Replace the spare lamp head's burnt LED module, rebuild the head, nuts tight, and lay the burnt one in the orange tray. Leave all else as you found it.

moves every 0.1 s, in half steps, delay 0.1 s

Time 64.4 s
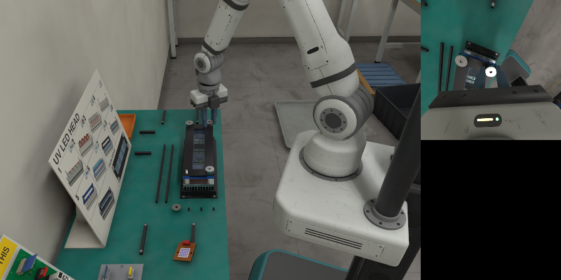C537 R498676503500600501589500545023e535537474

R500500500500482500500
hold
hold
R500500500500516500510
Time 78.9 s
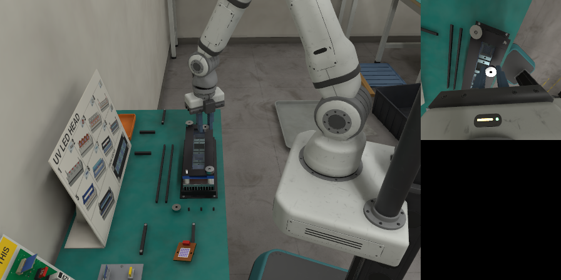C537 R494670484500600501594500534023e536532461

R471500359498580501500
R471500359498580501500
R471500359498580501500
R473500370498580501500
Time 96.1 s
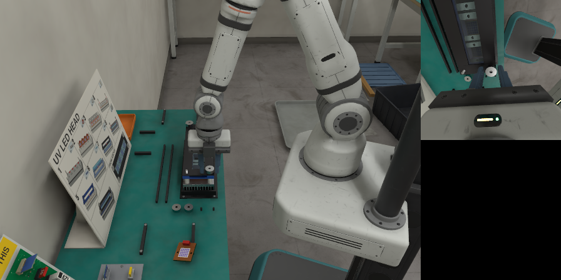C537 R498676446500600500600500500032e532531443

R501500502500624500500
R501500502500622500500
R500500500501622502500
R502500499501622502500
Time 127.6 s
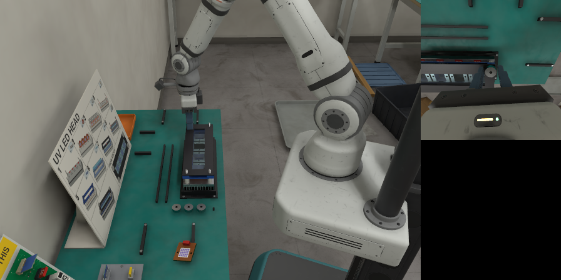C537 R481677503500600501489499599032e526542474

R500500500499464498500
R500500500500428500500
R500498500500396500500
R500498500500380500500
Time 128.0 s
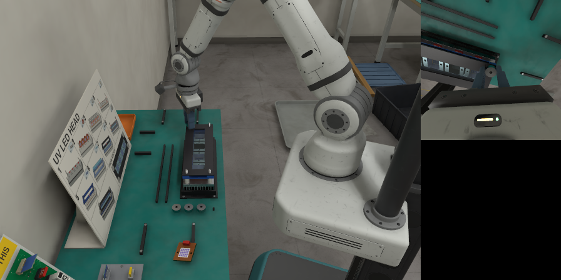C537 R481677503500600500453500588024e526542474

R500498500500376500500
R500498500500376500500
R500498500500378500500
R500498500499378498500
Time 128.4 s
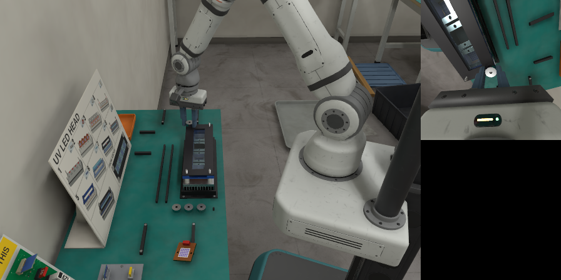C537 R481677503500600501402500518024e526542474

R500498500499378498500
R500498500499376498500
R500498500499376498500
R500498500499378498500
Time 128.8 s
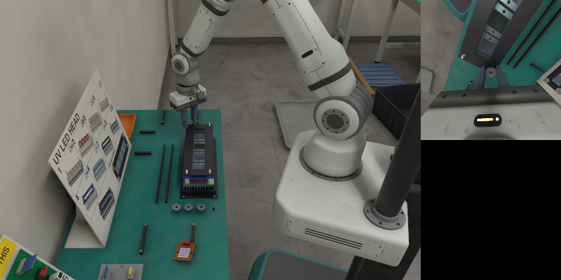C537 R481676503500600501425500434024e526542474

R500498500500378500500
R500498500500378500500
R500498500500376500500
R500498500500376500500
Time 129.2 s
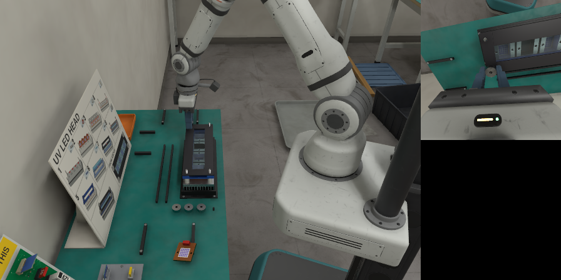C537 R481676503500600501504501400024e526542474

R500498500499378498500
R500498500499378498500
R500498500500376500500
R500498500500376500500
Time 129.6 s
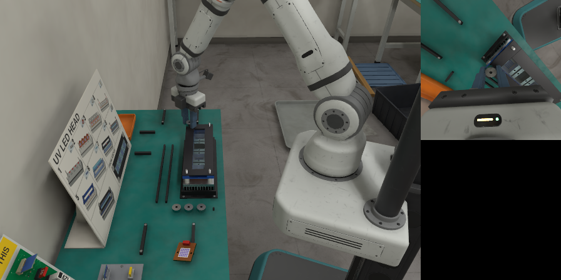C537 R481676503500600501581500441024e526542474

R500500500499378498500
R500500500499378498500
R500498500499380498500
R500498500499394498500
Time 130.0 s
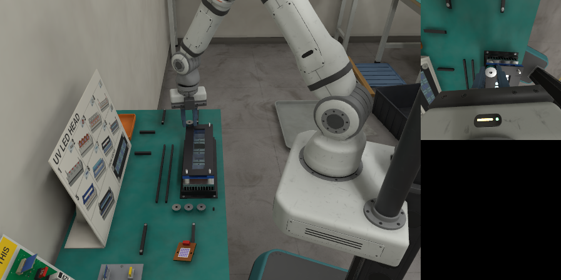C537 R481676503500600501597500526024e526542474

R500498500500414500500
R500498500500450500500
R500500500500482500500
hold
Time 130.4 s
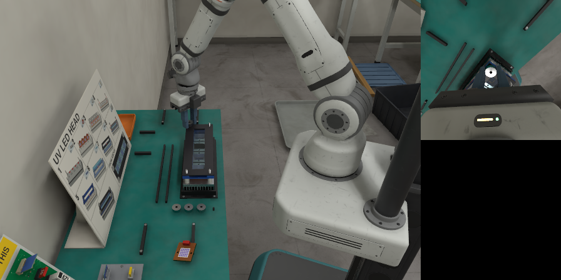C537 R481676503500600500572500569024e526542474

hold
R500500500500516500510
R500500500500538500508
R500500500500574500500
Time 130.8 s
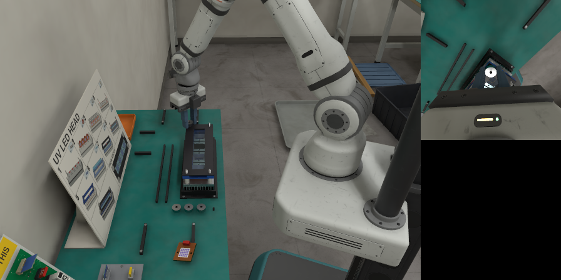C537 R481676503500600500577500564028e526542474

R500498500500604500500
R500498500500620500500
R500500500500622500500
R502500499500622500500
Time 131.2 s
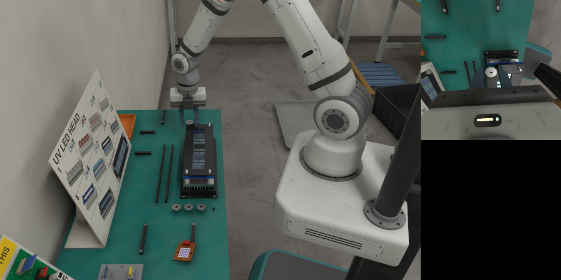C537 R481676503500600500600500494032e526542474

R502500499500622500500
R500500500502624499500
R500500500502624499500
R500500500500622500500
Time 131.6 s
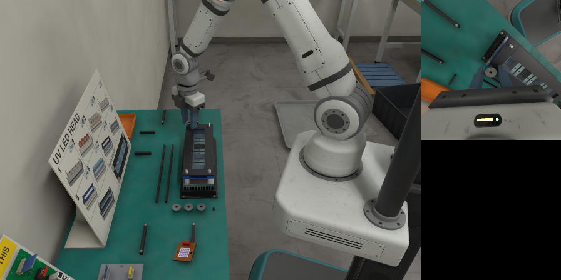C537 R481676503500600501558500418032e526542474

R500498500500622500500
R500498500500622500500
R500500500500622500500
R500500500500624500500
